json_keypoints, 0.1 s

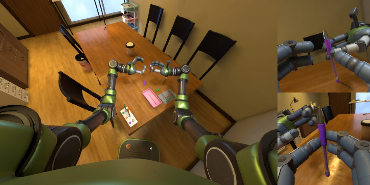R 676 -46 256, 46 89 1, 89 -46 -4, 5, tips 0 -11 145, 12 11 146, -12 10 146. L 665 7 279, 40 -90 20, -83 -44 -34, 29, tips 0 24 130, 12 -22 131, -12 -23 131. Base. Camera 105 6 741, 54 5 -84, 9 -100 0
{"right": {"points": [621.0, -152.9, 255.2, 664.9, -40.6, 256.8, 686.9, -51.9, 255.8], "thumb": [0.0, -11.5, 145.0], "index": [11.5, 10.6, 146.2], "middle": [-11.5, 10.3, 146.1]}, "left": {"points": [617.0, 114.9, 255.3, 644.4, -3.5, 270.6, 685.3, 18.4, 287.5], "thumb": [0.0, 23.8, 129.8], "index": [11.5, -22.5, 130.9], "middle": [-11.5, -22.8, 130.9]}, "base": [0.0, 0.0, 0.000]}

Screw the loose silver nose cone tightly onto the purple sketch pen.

{"right": {"points": [621.0, -152.9, 255.4, 667.1, -41.7, 256.7, 684.8, -50.8, 255.9], "thumb": [0.0, 4.3, 138.1], "index": [11.5, -1.8, 140.9], "middle": [-11.5, -0.9, 141.0]}, "left": {"points": [608.6, 131.0, 236.2, 642.9, 14.6, 254.9, 687.1, 40.7, 263.3], "thumb": [0.0, 24.4, 130.1], "index": [11.5, -23.1, 130.8], "middle": [-11.5, -23.4, 130.9]}}
